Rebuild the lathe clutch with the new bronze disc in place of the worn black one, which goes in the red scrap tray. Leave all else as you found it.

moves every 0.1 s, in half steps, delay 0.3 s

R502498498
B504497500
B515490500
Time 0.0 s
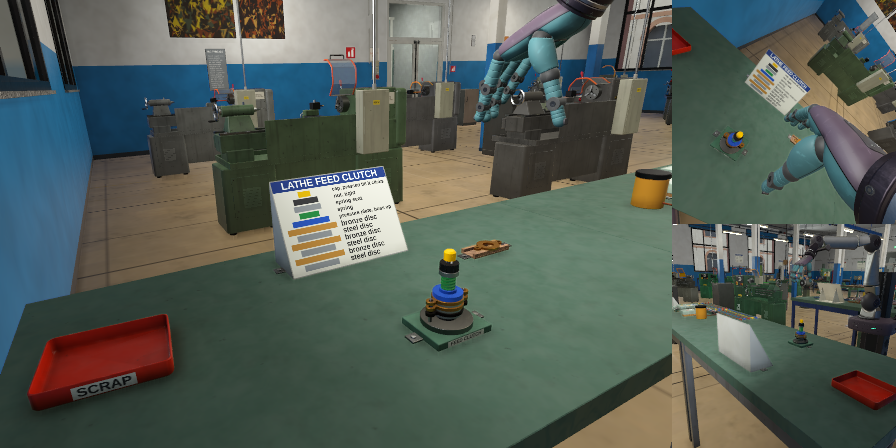C519 R562511396500600500447500585096t515488623i521606624m504606625r487607622l472604602e580456286

B529481500
B538475500
B539474500
B532479500
B518488500
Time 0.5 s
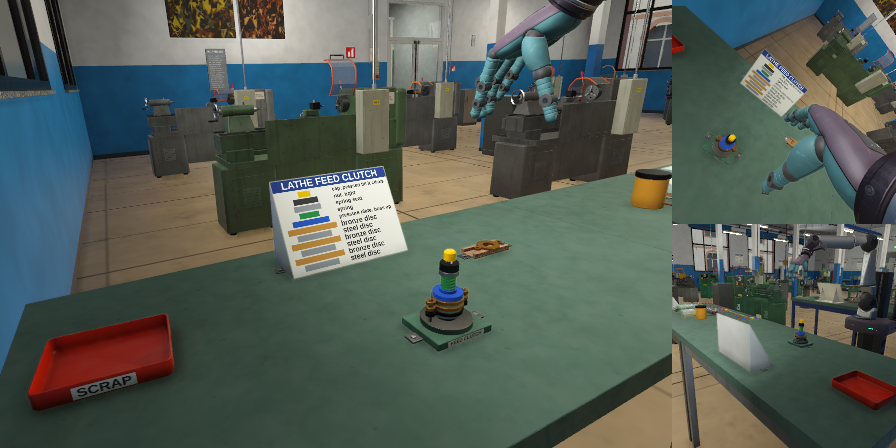C519 R562510404500600500447500585096t515488623i521606624m504606625r487607622l472604602e581456293

hold
hold
hold
hold
hold
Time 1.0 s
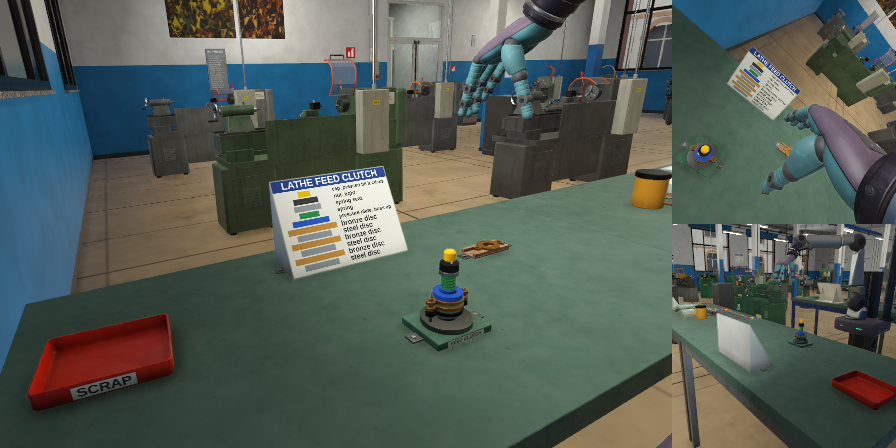C519 R562511419500600500447500585096t515488623i521606624m504606625r487607622l472604602e581456309

hold
hold
hold
hold
Ri501500500r500492501l500499501
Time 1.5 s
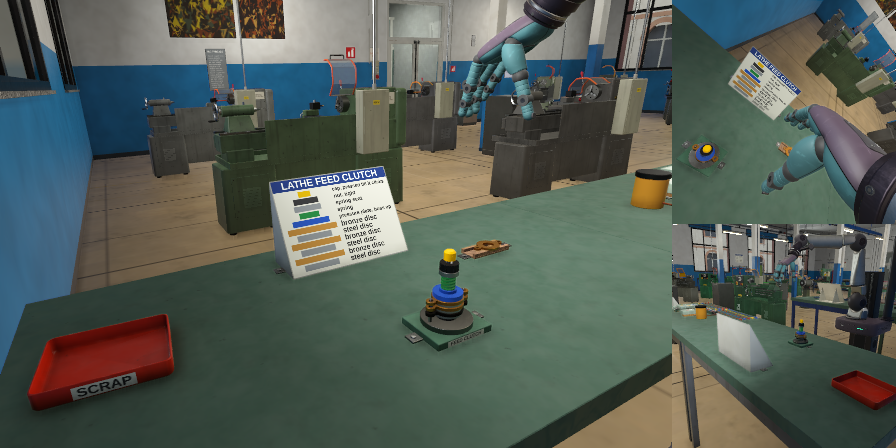C519 R562511419500600500447500585096t515488623i521606624m504606625r487607622l472604602e581456309

Ri502500500m501500500r500462496l502480507
Rm502500500r502438471l505448498
Ri502500500m502500500r503449450l507439471
Rr503477453l505462452
Rl502489465
Rr500500492l500501484
hold
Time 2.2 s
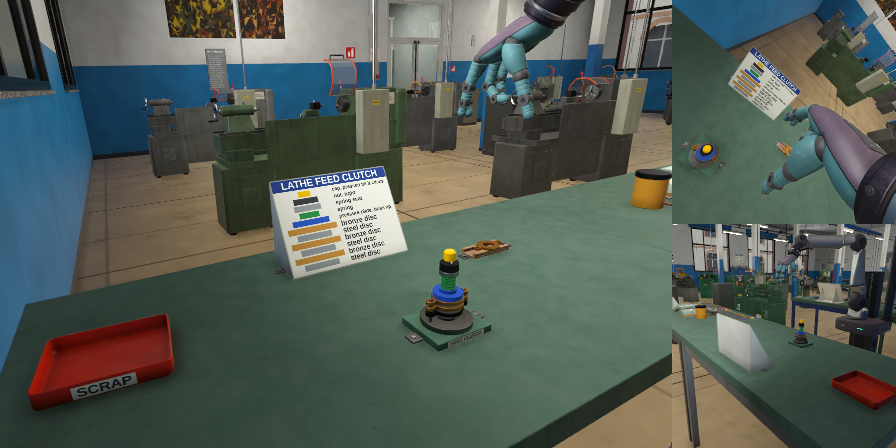C519 R562511419500600500447500585096t515488623i523605624m506606625r489544592l477550598e581456309

R502504498t500511501i500485501m500488500r500500499l500500497
R502514498t500512501
R502532496t500514501i500488500m500488500
R502550494t500512500i500489500m500488500
R504560494t500512500i500488500m500488500
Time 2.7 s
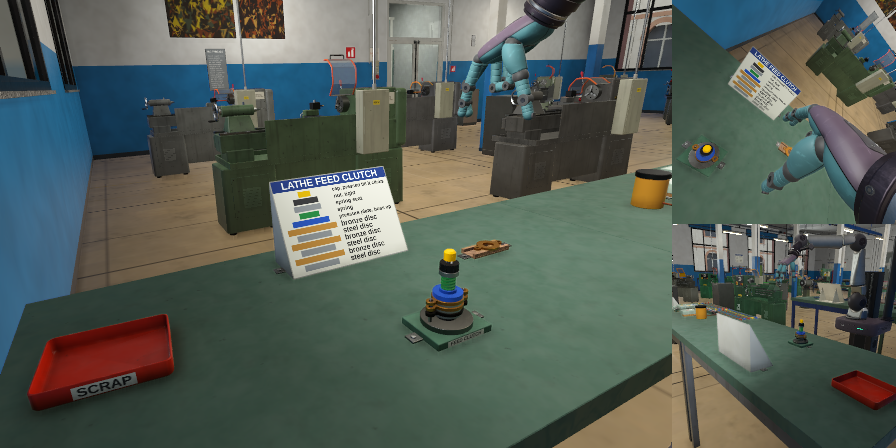C519 R562511419500600500447500585096t515491624i524600625m506603625r490540567l479539560e581456309

R504560494t500512500i500489500m500488500
R504546494t500511500i500489500m500488500
R502530496t500510500i500495500m500489500
Rt500502500i500496500m500495500
Rt500503500m500497500
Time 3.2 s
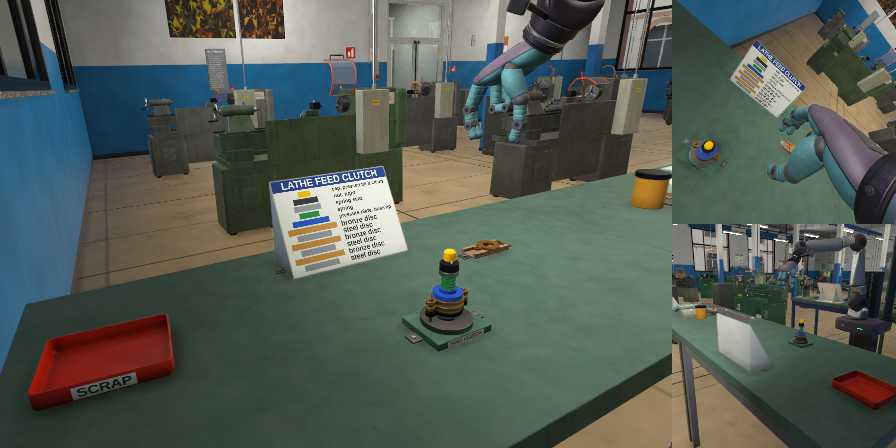C519 R563521418500600500447500585053t515512625i524579626m506582625r490540566l478539560e581456309

Ri500497499m500498499
Rt501513497i499493498m500493498r500500498l501501498
Rt500505499i499498499m500498499r500500499l501500500
Rt500499501i500502501m500502501l500500501
Rt499495501r500500501
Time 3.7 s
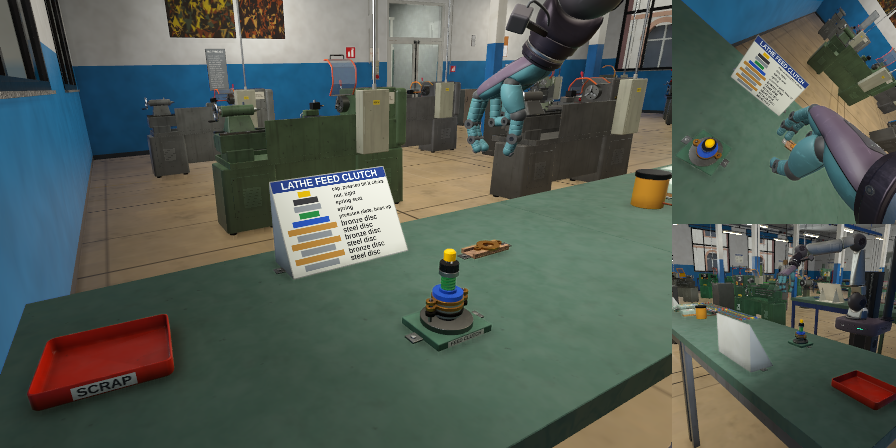C519 R563524418500600500447500585036t515520625i524571625m506571625r490540566l478539560e581456310

hold
Ri500501500
hold
hold
hold
R502500496
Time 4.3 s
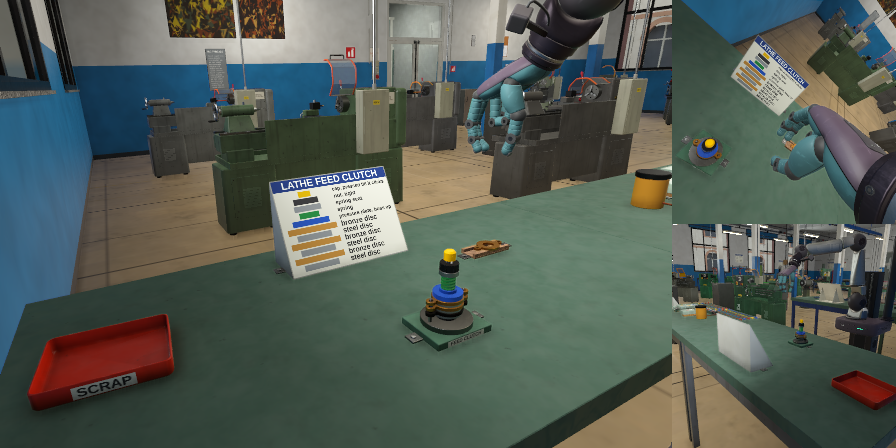C519 R563524418500600500447500585033t515523624i524571625m506571625r490540566l478539560e581456310

R502498496
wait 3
R494510490500506500500
R482524482500514500500
R465546467500528500500
R451562457502540500500
R441574449500548500500
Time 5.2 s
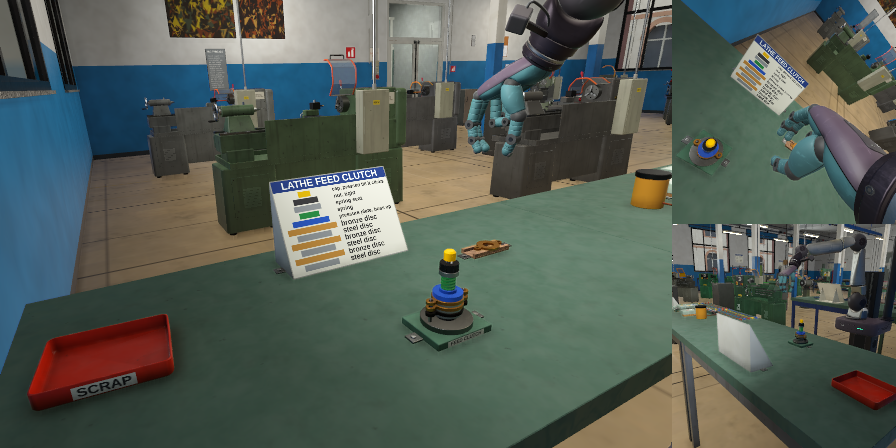C519 R562525417500600500448500586033t515523624i524571625m506571625r490540566l478539560e581456309

R437580447502550500500
R437580447502550500500
R437582449502548502500
R449576459502540502500
R467570471502528502500
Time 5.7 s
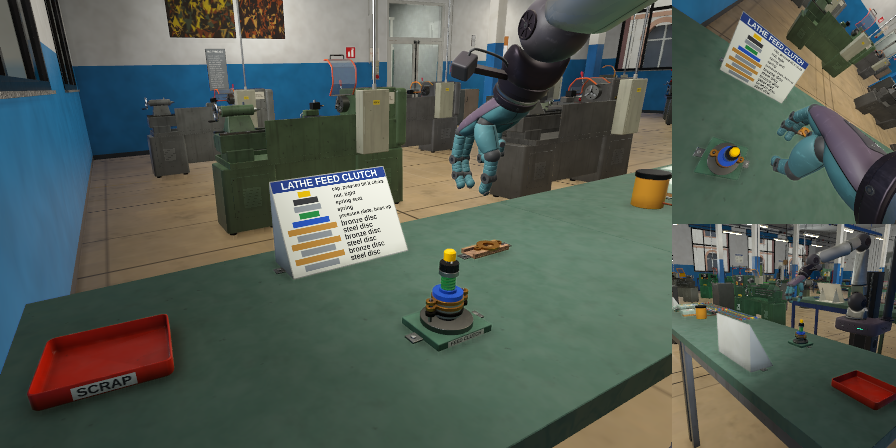C519 R552539408501600500475501597033t515523624i524571625m506571625r490540566l478539560e581456302

R482552484500516500500
R494532494500508500500
hold
hold
R502500498
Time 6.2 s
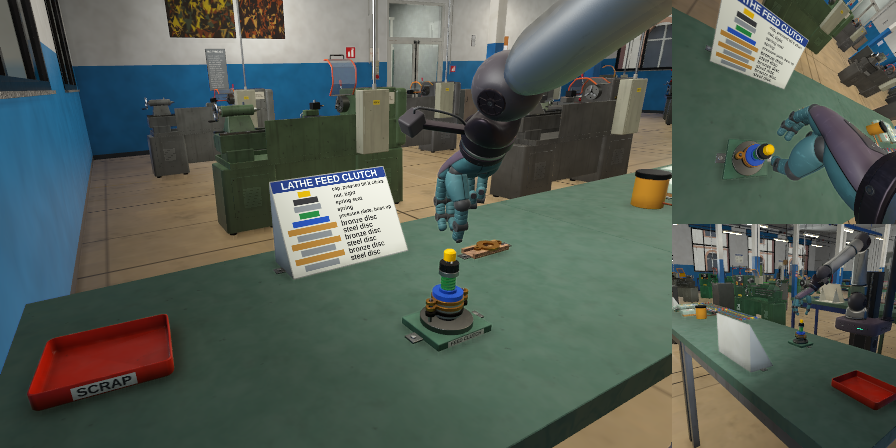C519 R543553401500600500497500600033t515523624i524571625m506571625r490540566l478539560e579456304

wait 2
R502510498
R502522498
R502534498
R502536500
R502532500
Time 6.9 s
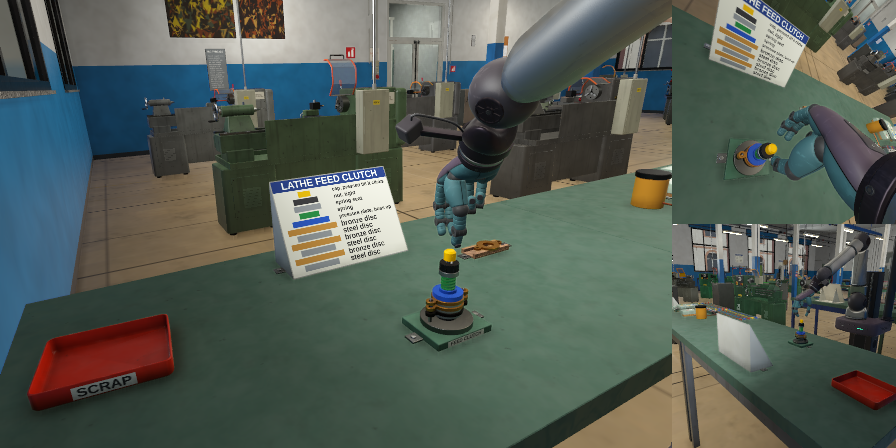C519 R543555401500600500498500600033t515523624i524571625m506571625r490540566l478539560e578456305

R502524500
R502516498
R502510498
hold
hold
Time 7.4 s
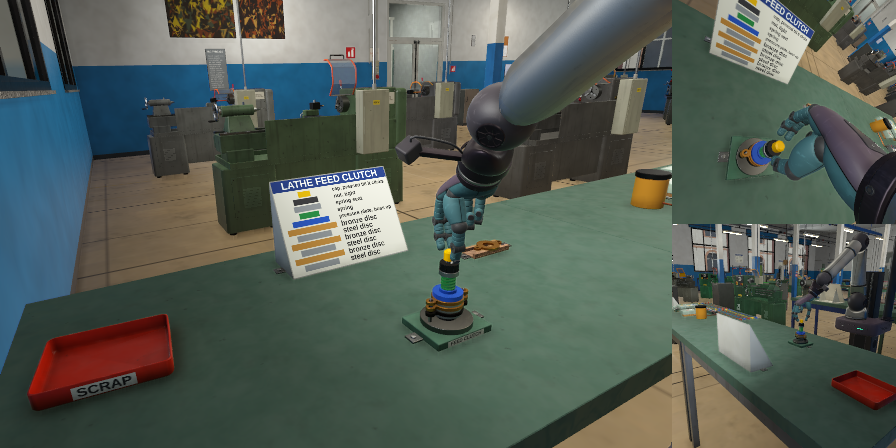C519 R543561401500600500498500600033t515523624i524571625m506571625r490540566l478539560e576456309

hold
Rt500504500i500495500m500495500
hold
Rt500504500i500495500m500495500
Rt500503500i500495500m500495500
Rt500503500i500495500m500495500
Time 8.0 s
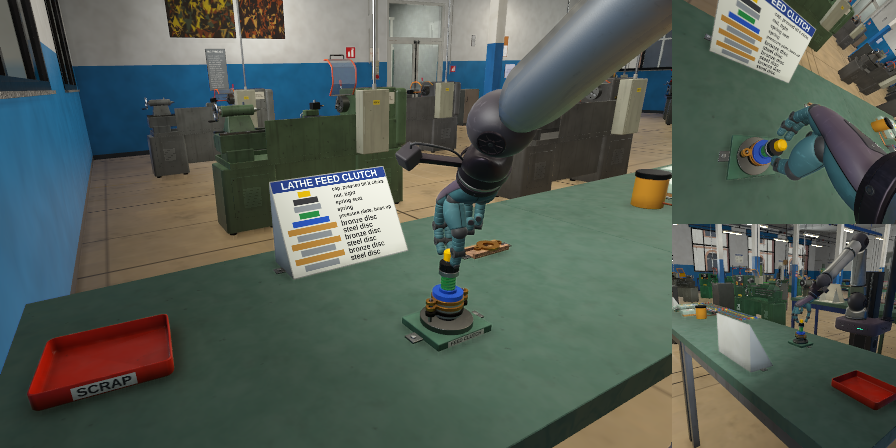C519 R543563401500600500498500600031t515524624i524570625m506570625r490540566l478539560e575457310

Rt500503500i500495500m500495500
Rt500503500i500495500m500495500
Rt500503501i500499500m500494500
Rt500504500m500500499
Rt500505500m500501499
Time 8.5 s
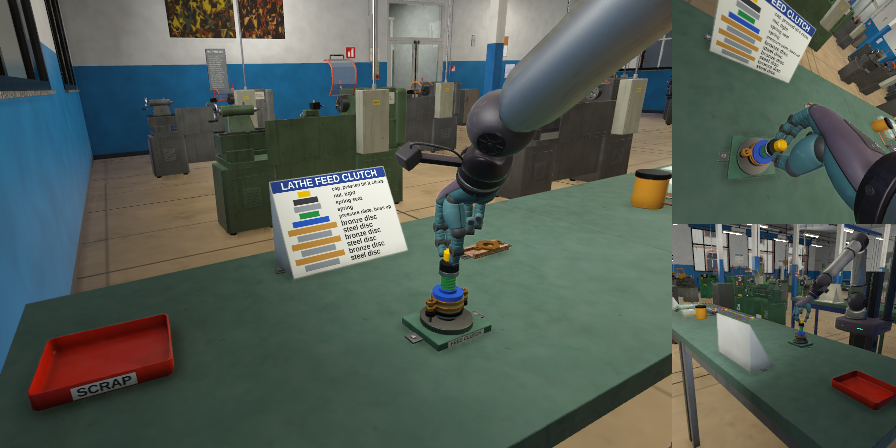C519 R543563401500600500498500600018t515529624i524562626m506562626r490540566l478539560e575457310

Rt500502500i500498500m500498499
Rt501510497i499493498m500491497r500500499l500500499
Rt502518493i498489496m500487495r500500497l501500497
Rt502519493i498489496
Rr500500497l501501497
Rr500500497
Rt502520492r500500497l500500498
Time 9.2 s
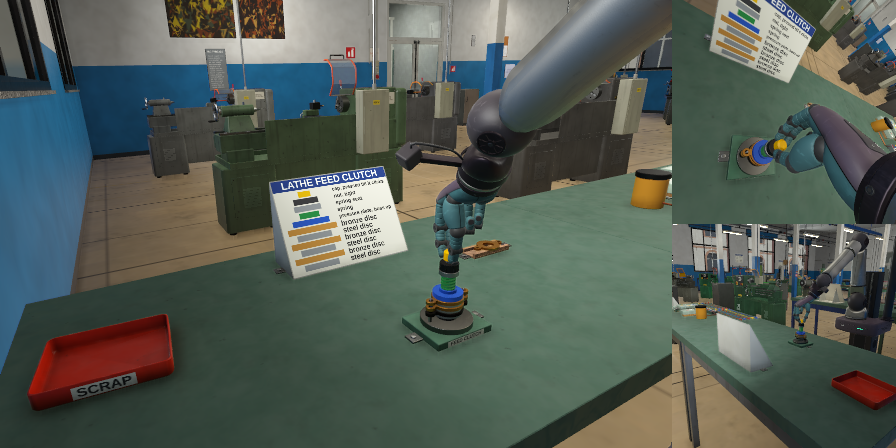C519 R543563401500600500498500600010t515534624i524560625m507558625r490540564l479539558e575457310

R500494498t503522491i498488496m499488495r500500497l500500498
R500490498t502520492i498489496m499489495r500500497l500500498
Rt502519493l500501498
Rt503522491i497488495m499487494r500501498l500501498
Rt503525490i497487495m499486493l500501498
Rt503526489i497486495r499501499
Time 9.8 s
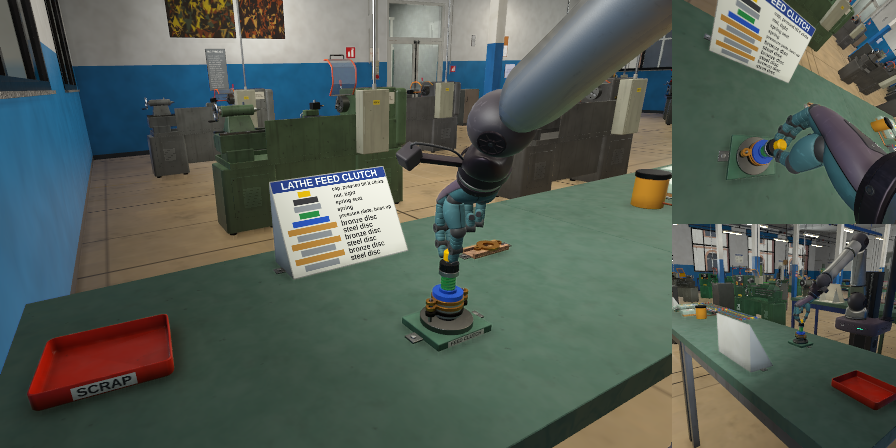C519 R543563401500600500498500600009t515535624i525560625m507559626r491540559l479540554e576457310

Rr499501499l500501499
R500492498
R500488498
R500480498r500501499
R502474498
R502476498t503523491i497488495m498488494r500501499
R504480498t503518493i497490496m498490495
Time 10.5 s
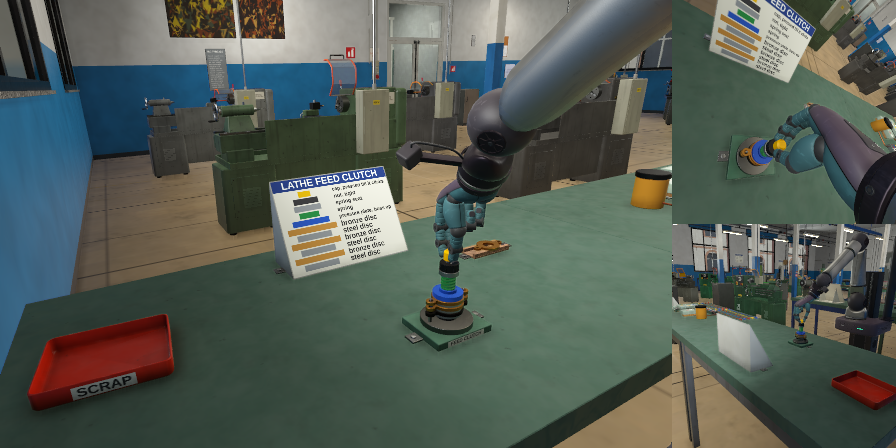C519 R543563401500600500498500600009t515535624i525559626m508558625r490542557l478542551e576457309

hold
Rm499491496
hold
hold
R502488506t500516494i498490496m500493497
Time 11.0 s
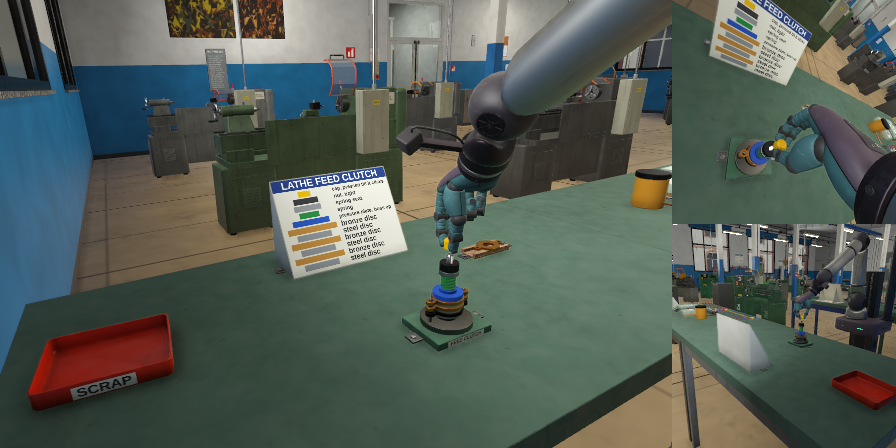C519 R543558401500600500498500600009t516534624i524560625m506557625r490543556l478542551e578456307

R506478514500504500500t500514496i499491497m500494498
R511476538500512500500t500513496
R517484562500518500500i499492498m500494498
R522492593500526500500t500512496i498493498m500495498
R527496615500532500500
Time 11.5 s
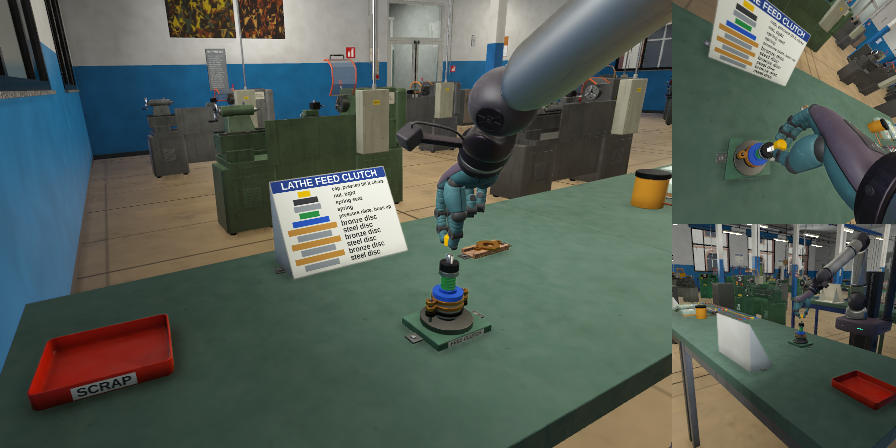C519 R543556402500600500499500600009t516534624i524560625m506557625r490543556l478542551e578456307

R531500627500538500500
R533506631500540500500t500511496
R531522625500540500500
R529540615502540500500t500514496i499492497m500494497
R524564591502540500500t500515495i499491497m500493497
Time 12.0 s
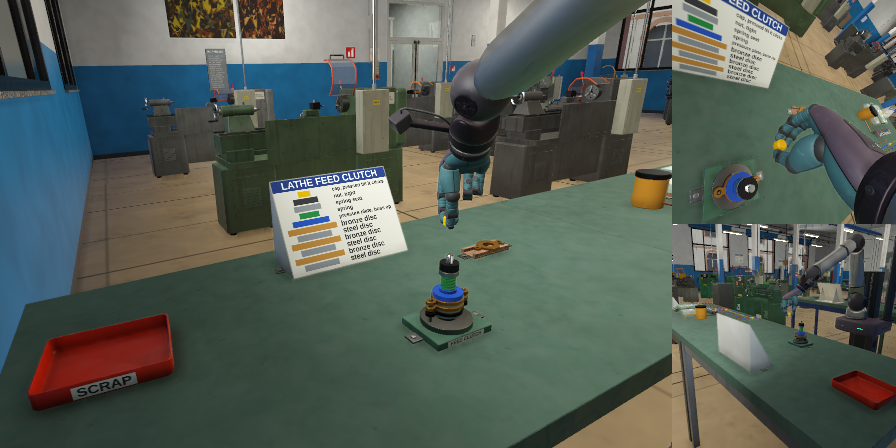C519 R547554420500600500517500599010t516534624i524560626m506558626r490543556l478542551e571459320

R517584566502536500500t501516495
R511598540502532500500
R508606522502528500500t501513496i498493497m500494497
R504608508502524500500t500510497i498494498m500495498
R502608502502522500500e453556545
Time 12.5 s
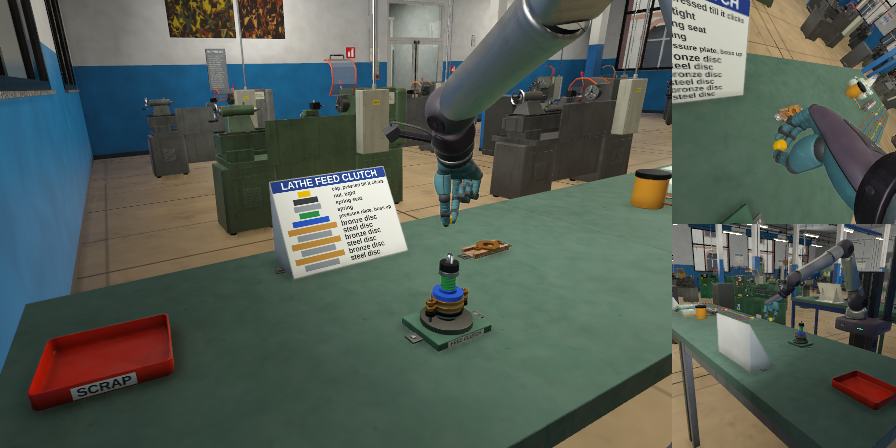C519 R552564442500600499544501590009t515534624i524559625m506558626r490543556l478542551e560470340

R500592498500518500500
R502574498500514500500
R502548498500510500500
R502532498
R500516498
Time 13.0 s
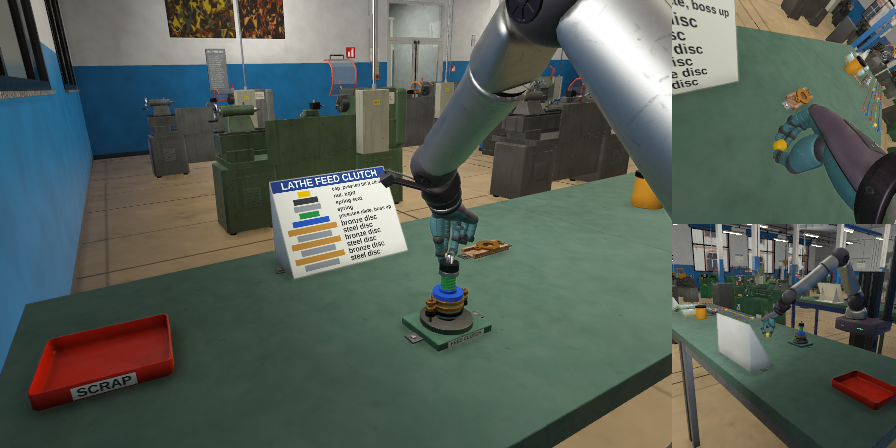C519 R553586445500600500559500580010t515534624i524560625m506558626r490543556l478542551e550481351

Rt500508498i499495499m500496498
R502502498t500503499i500498499m500499499
Rt500499500i500501500m500501500
Rt500497500i500503500m500503500
Rt500495500i500505500m500505500
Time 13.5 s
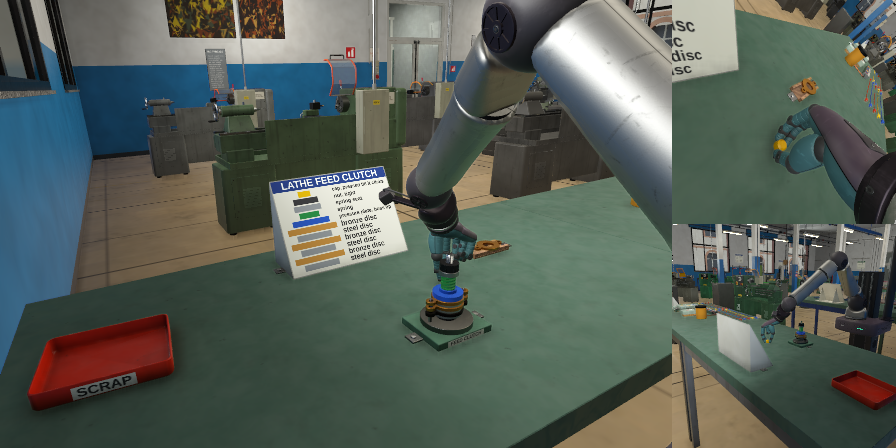C519 R553593445500600500563500578010t515534624i524560626m506558626r490543556l478542551e547485353

Rt500491500i500510500m500512500r500500503l501498502
Rt500494500i500507500m500509500r500499504l500499503
Rt500497500i500503500m500504500r500498507l500498506
Rr500499504l500499504
Rr500500503
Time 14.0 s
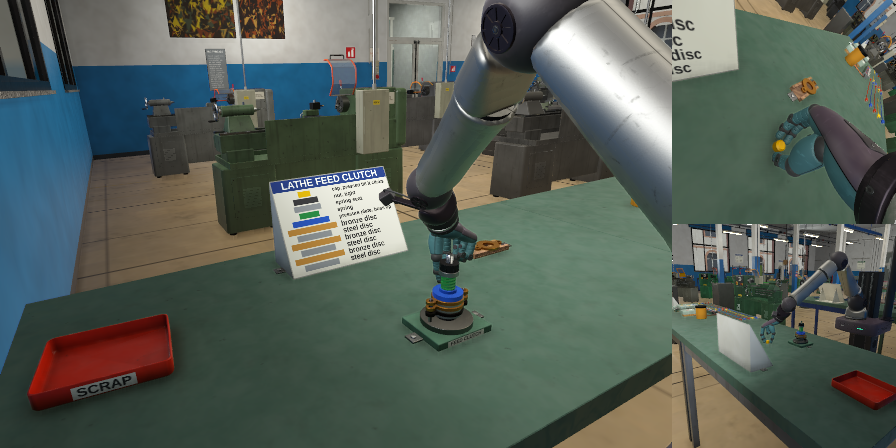C519 R553593445500600500563500578023t515527624i524566625m506565626r490542557l478541551e547485354

Rr500500502l501500502
Rr500500502
Rr500500502l500500502
hold
Rr500499501l500500501
Rr500499501
hold
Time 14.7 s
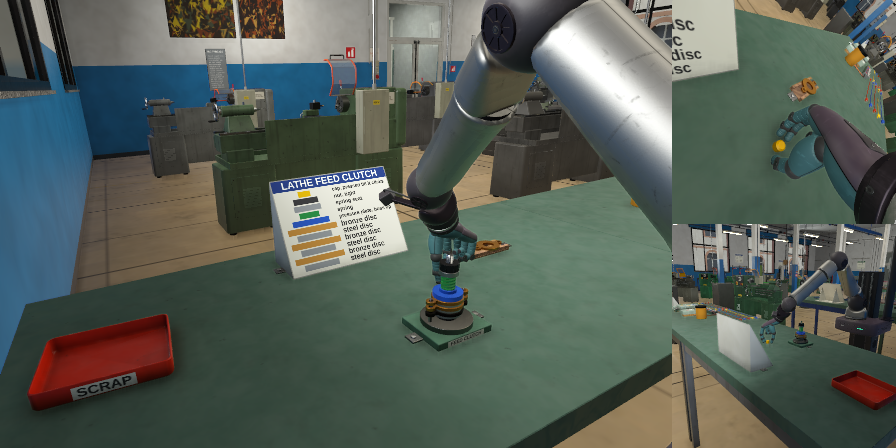C519 R553593445500600500563500578030t515524624i524569625m506569626r490541565l478539559e547485354

R500490500t500496500i499504500m500504500
R500476500500504500500
R500450500500508500500i500503500
R502420498500514500500
R502394496500520500500
R502378494500524500500
R498374486500526500500
R495378470500530500500
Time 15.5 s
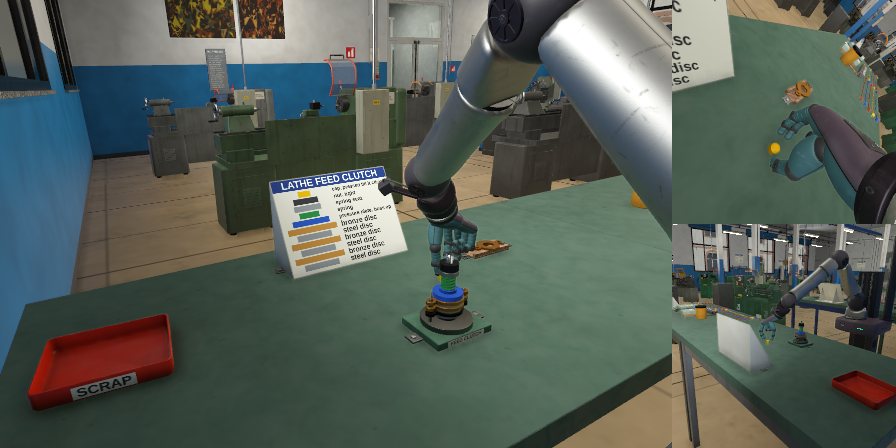C519 R553587446500600500566500575038t515521624i524573626m506573626r490540566l478539559e548483351

R487394446500534500500
R482414420500538500500
R476440397500538500500
R475464381500538500500
R473484373498536500500e503468434
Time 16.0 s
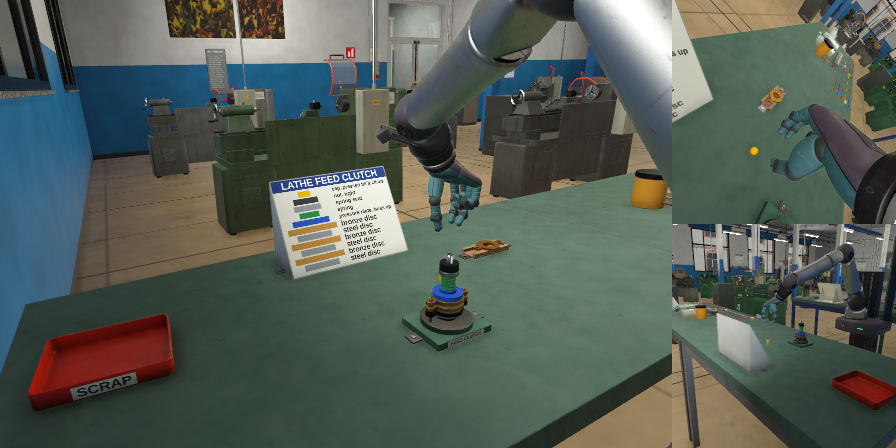C519 R552562441500600500579500561038t515520624i524573626m506573626r490540566l478539559e550475342

R473494371498536500500e507470438
R475502377498534500500
R478508389498530498500
R484522414498524498500
R489540442
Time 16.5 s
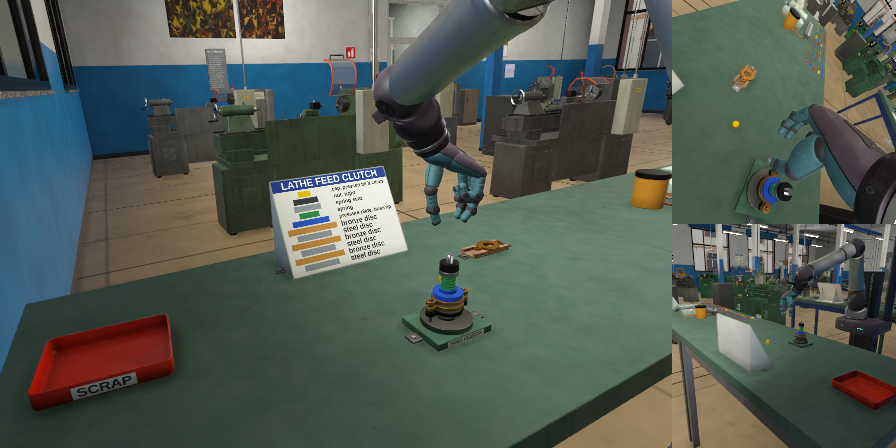C519 R547554418499600501592500538038t515520624i524573626m506573626r490540566l478539559e551467328

R495552466500508500500
R498554484
R500544492
R502534496
R502522498
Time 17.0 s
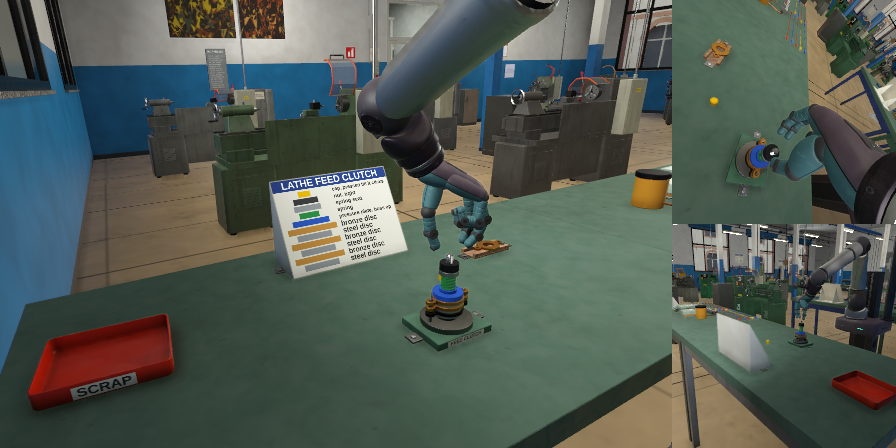C519 R543559402500600500597500523038t515520624i524573626m506573626r490540566l478539559e550465322

R502514498
R502506500
hold
hold
Rt500506500i500494500m500494500
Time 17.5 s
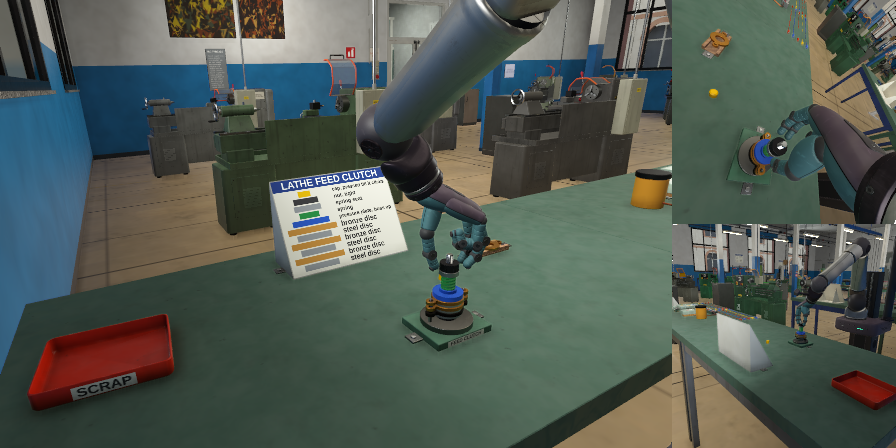C519 R543566401500600500597500523038t515520624i524573626m506573626r490540566l478539559e548467324

hold
Rt500505500i500494500m500494499
Rt500504500i500494500m500494499
Rt500504500i500494500m500494500
Rt500501500i500498500m500499500
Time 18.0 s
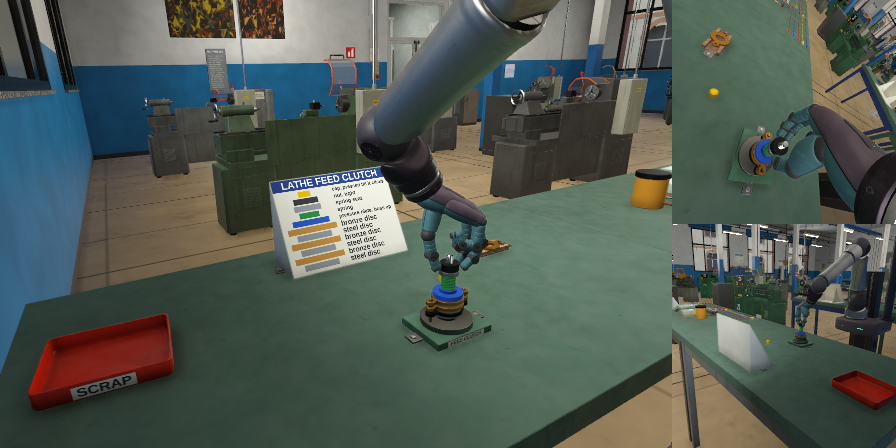C519 R543567401500600500597500523028t515525624i524568626m506568626r490540566l478539559e547467324

Rt502516495i498492497m500494497r500500499l501500499
Rt503531488i497485494m499487493r500500497l501500497
Rt505540481i497479492m499482491
Ri497479492r500500497l501500497
Rt505539482i496478492m499481491r500500497
Rr500500497l500500498
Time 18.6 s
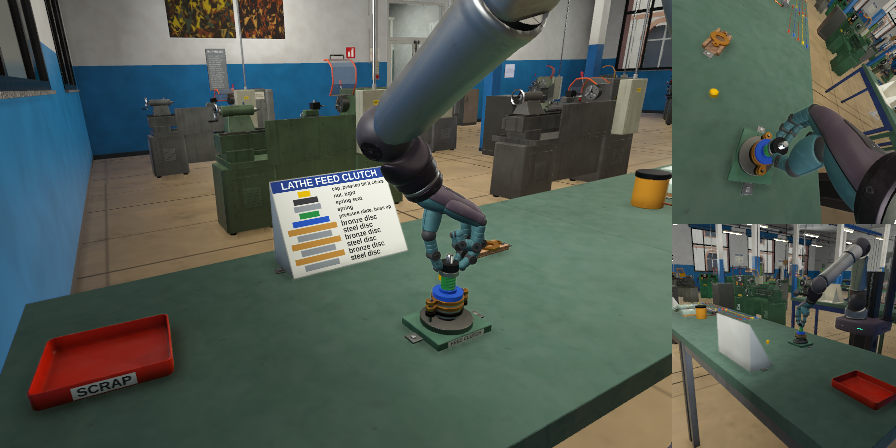C519 R543567401500600500597500523021t515528624i524565625m506564625r490540565l479539558e547467324

Rr500500497l500500498
hold
Ri498478491r500501497l500501498
hold
hold
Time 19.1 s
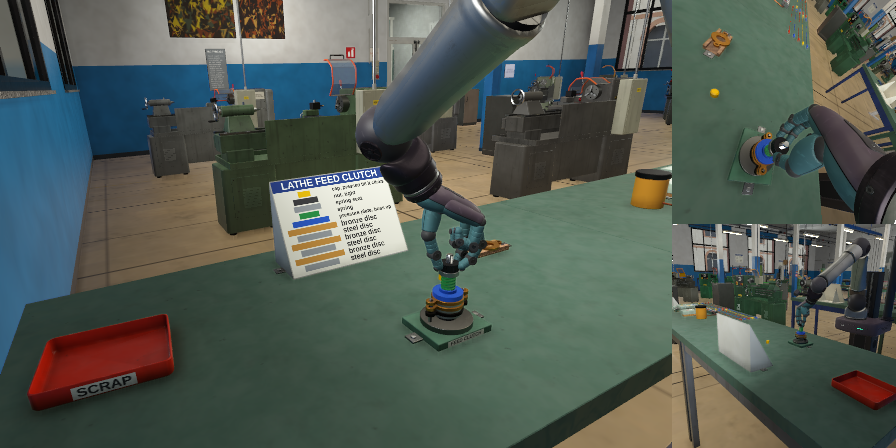C519 R543567401500600500597500523020t514529624i523565626m504563625r490540560l479540554e547467324

Rt505539481r499501499l500501499
R504498498500498500500t506544476i495475490m501480490
R502498498500478500500t507548472i495473488m501478488r500501499l500501499
R502496496500452500500t507548471i496472487m502477488r500502499
R502496496500414500500
R502496500500384502500
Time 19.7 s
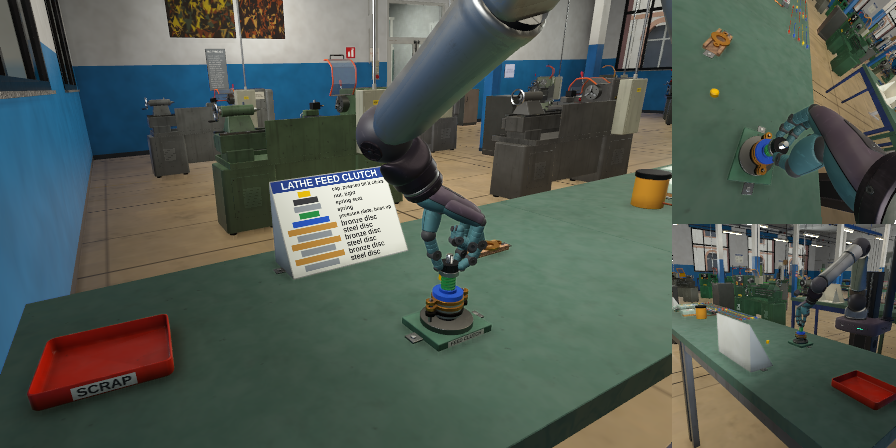C519 R543567401500600501597500524019t515529624i523565626m503562624r490541557l478541552e547467324

R502496500500366500500
R502496498500362500500t503548471i497470486
R502496498500376500500
R500498498500396500500
R500498498500412502500
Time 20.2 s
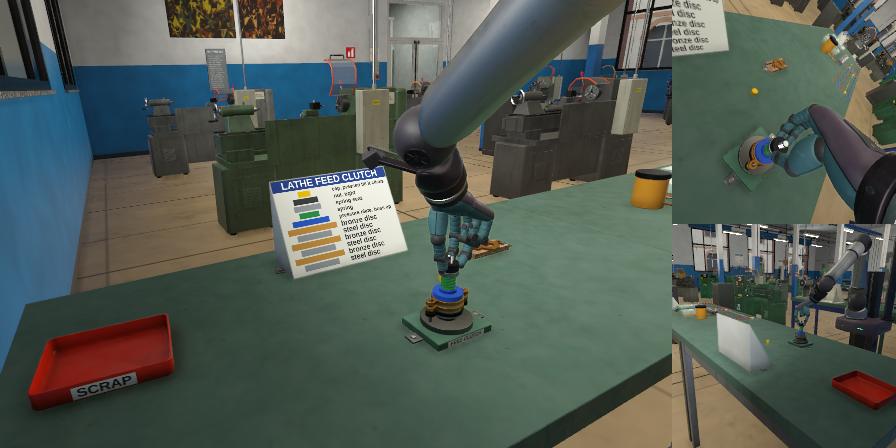C519 R543567401500600500560500580019t518530624i522565626m503562625r490543556l478542551e558461316

R500498496500422502500
R500498496500432502500t504548472i496471487m501476487
R502498498500442500500
R502498498500448500500
R502498496500450502500
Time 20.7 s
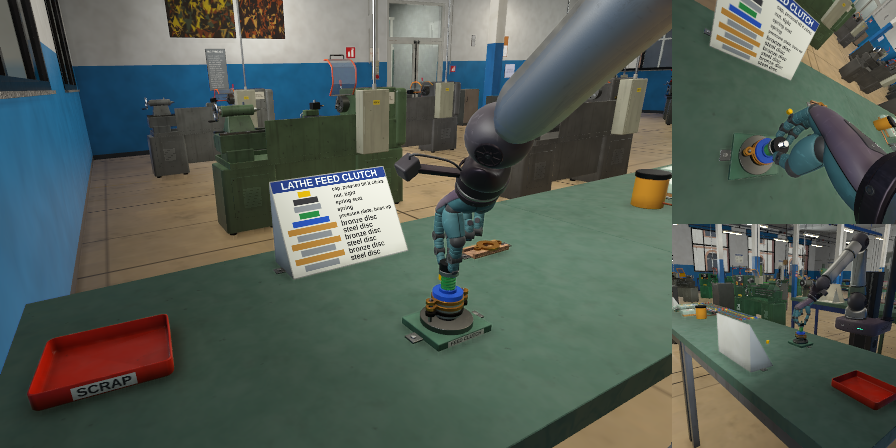C519 R543567401500600499494501600019t515530624i524565626m504563625r490543556l478542551e572457311

R502498496500450502500t506547474i497472488m499476487e553504523
R500498496498446502500t502524492i499486496m500488495
R500498498498440502500t500499500i499501500m500499500e561510535
R500498498498434502500t501497500i498503500m500502500
R500498498498430504500i499502500m500501500
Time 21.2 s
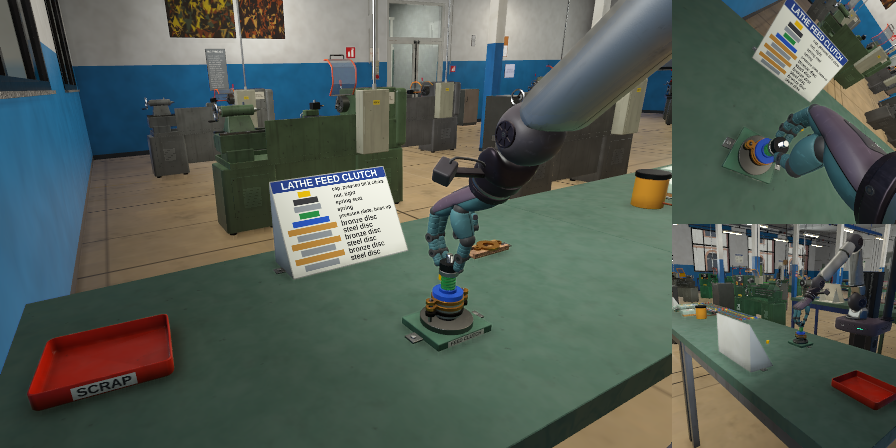C519 R543566401501600501457500590019t513530624i526564625m506565625r490543556l478542551e582457315

R498498498498416504500i498500500
R498498498498392502500t502502500i500497499m500498499r500497510l501497508
R498496498500372502500t502512498i500492498m500493497r500498508l501497507
R502496500500360502500t503523493i499488496m500488495r500499504l500499503
R502498500500374502500t502528490i498487496m500486495r500500497l500501498
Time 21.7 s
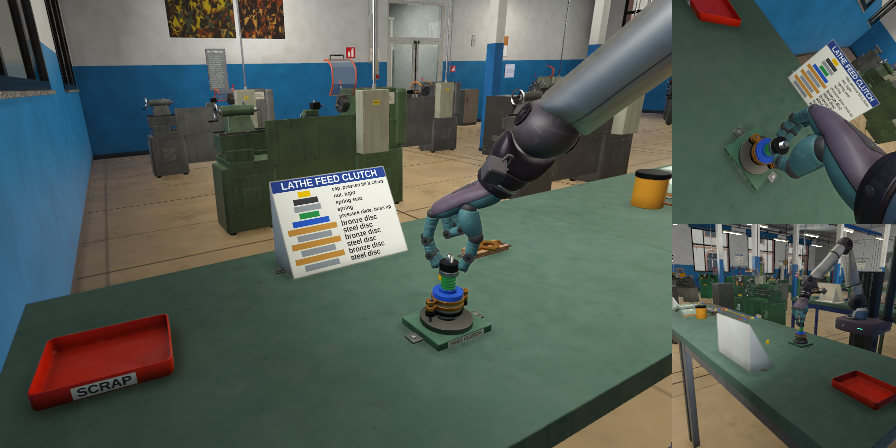C519 R543567401501600500419501558026t514527624i523568626m506568626r490543557l478542552e595460323

R502498500498400502500t502529489r500500497l501501497
R500498500500436500500t501527490r500500497
R500498498500466500500t500525491i499490497m500488495r500501497l501501498
R500498498500486500500t499521493i499491497m500490496l500500498
Rt499517495i499493498m500492497r500501497l500500498
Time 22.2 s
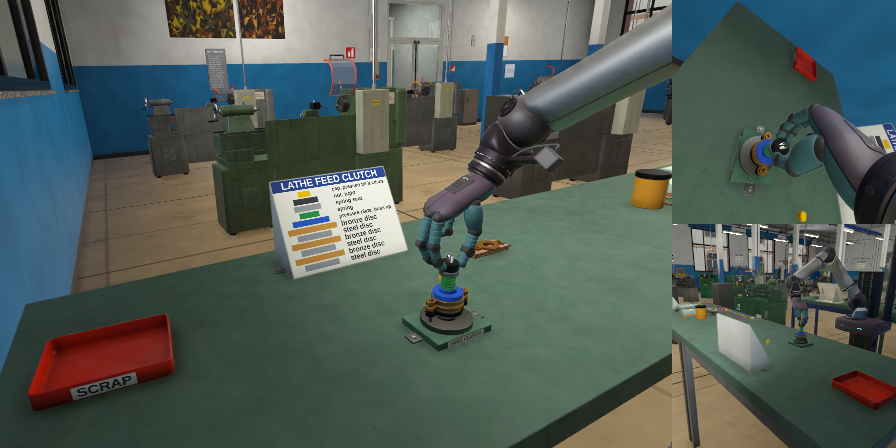C519 R543566401500600500403500477021t516529624i523564625m506566625r490540561l479540555e609472343

Rt498509497i499497499m500495498l500500498
Rt498507498i499498499m500496498
Ri499498500m500496499r499501499l500501499
Rt498510497i499496499m500495498
R498498498t499516496i499494499m500492498
Rt499519495i499492498m500490497r500501500
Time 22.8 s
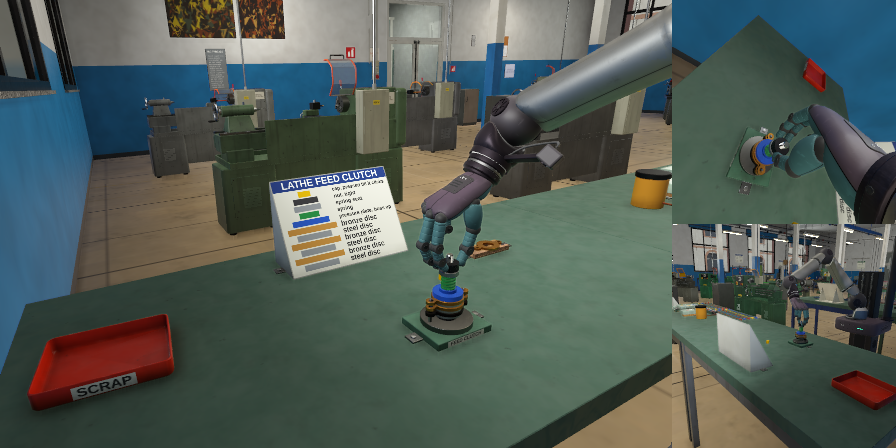C519 R543566401500600500405500467023t515528624i524565625m506567626r490542556l478541551e609475346

Rt500522493i499491497m500489496
Rt499521493m500490496
R498498498t499517495i499494498m500492497
Rt498515496i499495499m500493498r500500499
Rt498514496i499496499m500494498
Rt499510497i499497499m500495498
Rt500504499i500499499m500498499r500500501
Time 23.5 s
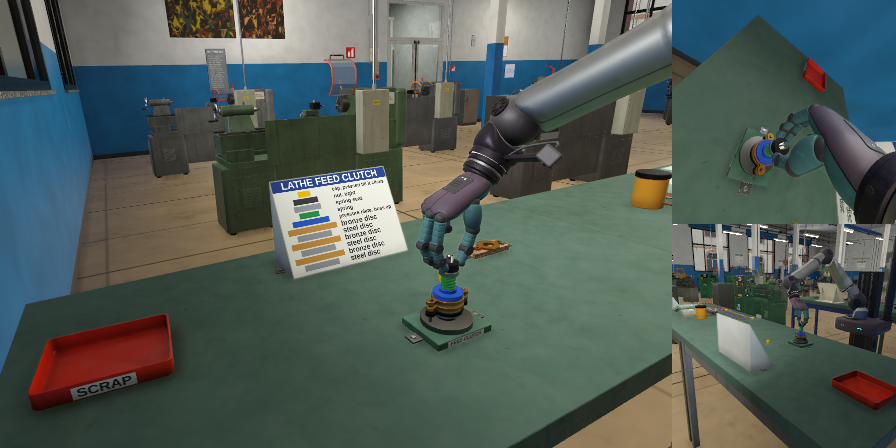C519 R543566401500600500405500467022t515528624i524564625m507566626r490543556l478541551e609475347

R498498500t500499500i500501500m500501500
Rt500497500i500503500m500503500
Rt500496500i500505500m500505500
Rt500496500i500505501r500498503l500500503
Rr500498504l500499503
Rt500499500r500497504l501498506
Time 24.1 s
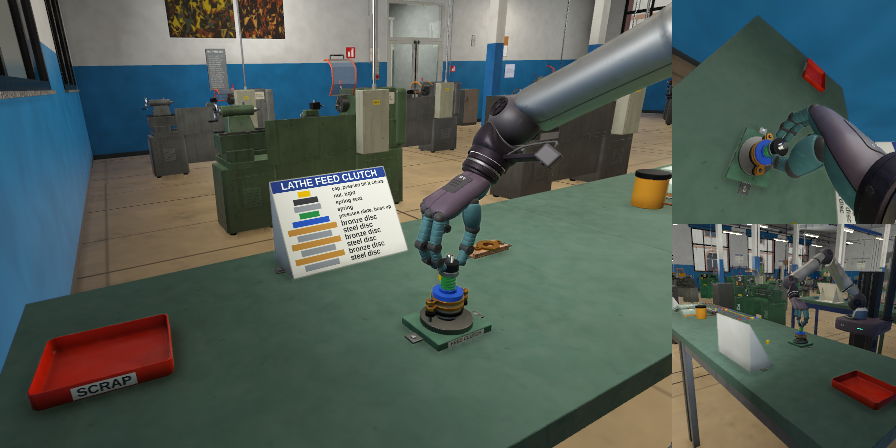C519 R543566401500600500405500467028t515525624i524567625m507568626r490543557l478541551e609475347

R500498498r500499505
R492500502r500500504l500500503
R480500506r500501503l500500502
R468500509r500500502
R460500509
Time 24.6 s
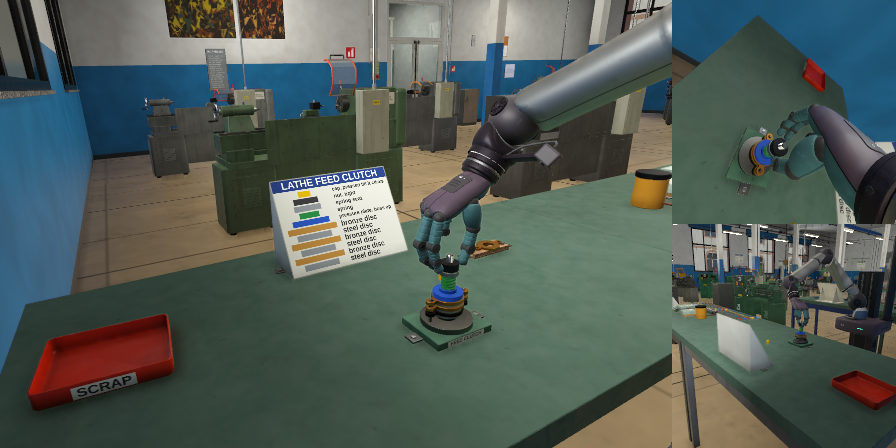C519 R543566401500600500405500467034t515522624i524571626m507572626r490540563l479539557e609475347

R454498499t500503500r500500501l500500501
R456498485t501506500
R465498469t502508499
R477498457t504510499
R497498454t507509499
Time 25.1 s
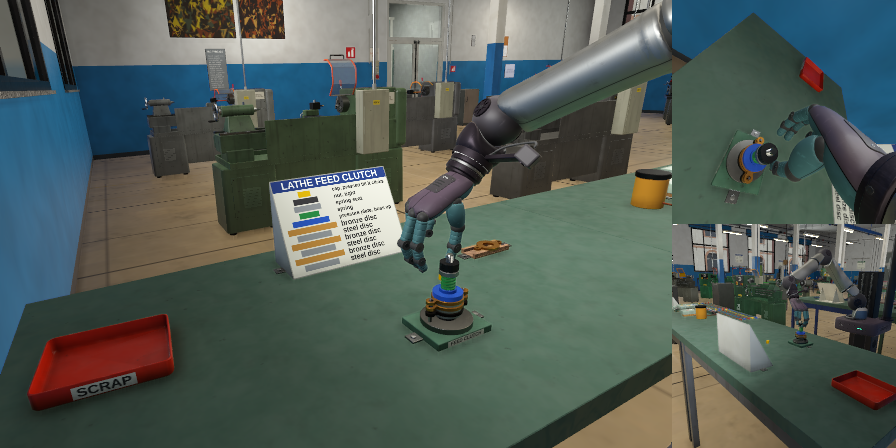C519 R536566403500600500405500468040t513516625i524571626m507572626r490540566l478539559e606476350

R517498456t508505500
R535500471t507500500
R542498487t504497501
R540498507t500495501
R534498523t498494501
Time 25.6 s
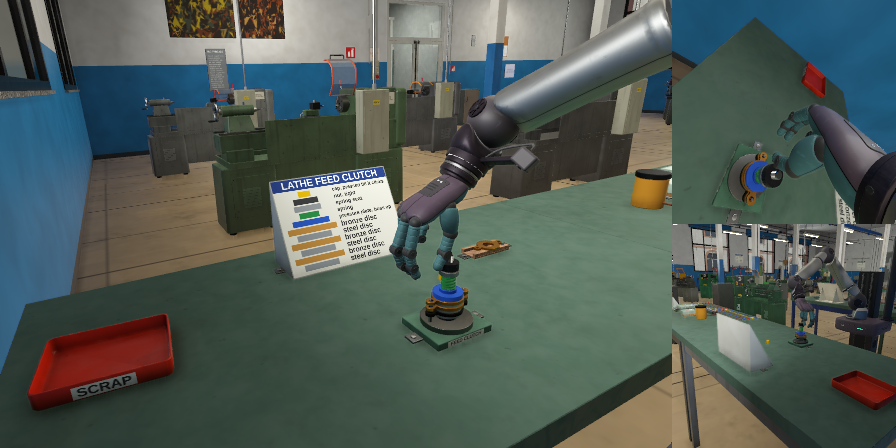C519 R534566396500600500406500467028t516528624i524571626m507572626r490540566l478539560e605474347

R519500536t496493501
R503500542t494493501
R483498540t491493501
R467498531t488497500
R458498509t489503499
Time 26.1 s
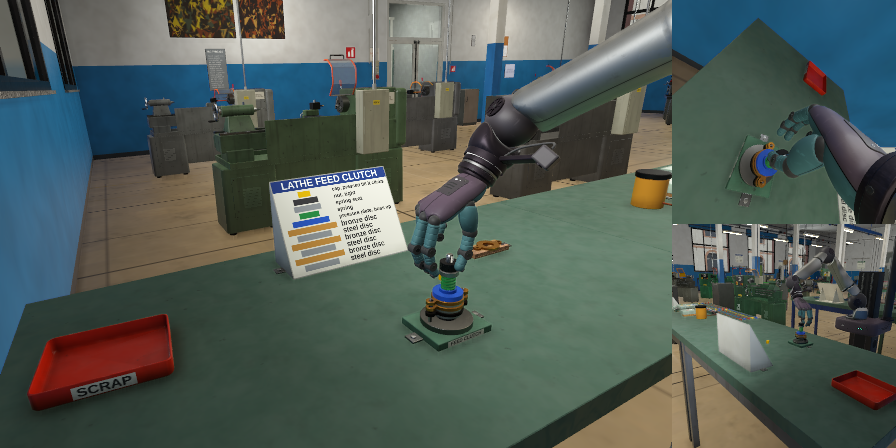C519 R540566398500600500405500468032t524524624i524571626m507572626r490540566l478539560e608474345

R456498489t493507499
R467498471t498508499
R481498460t502507499
R501498458t504505500
R519498460t506502500
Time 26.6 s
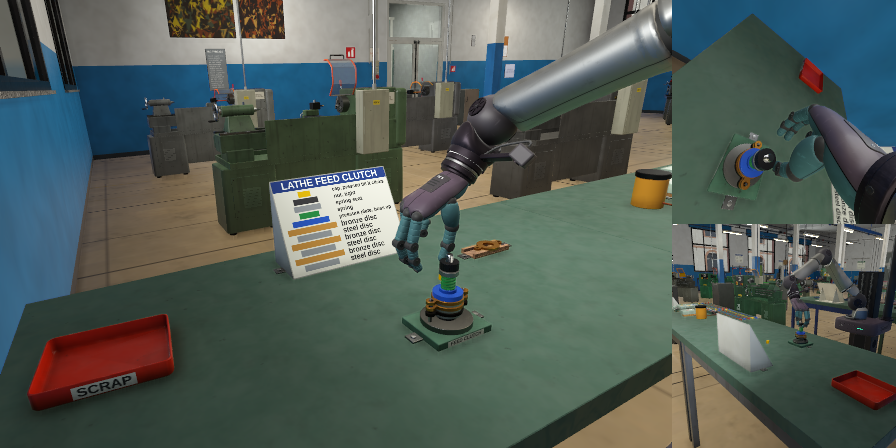C519 R534566402500600500405500467038t508518624i524571626m507572626r490540566l478539560e605476350

R535498473t508499501
R544500489t507496501
R542500511t505494501
R535500527t502491502
R521500538t499490502
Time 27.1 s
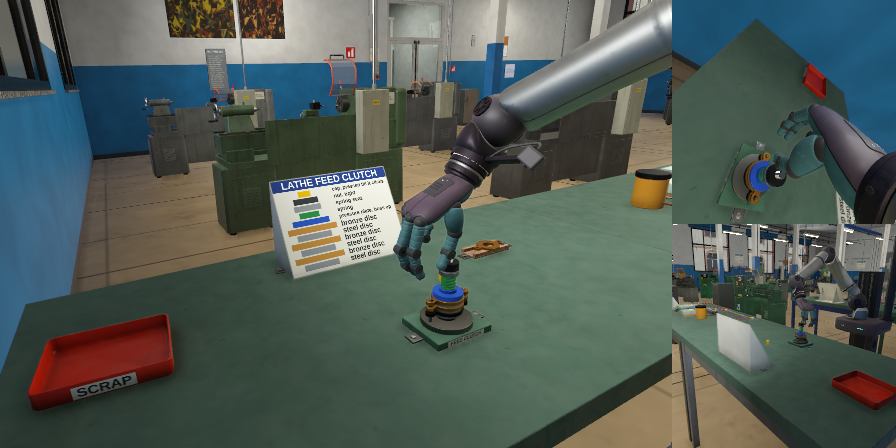C519 R535566395500600500406500467027t514529623i524571626m507572626r490540566l478539560e606473345

R505500544t495489502
R485500540t491491501
R467498529t489496500
R458498509t490503499
R458498489t493507499
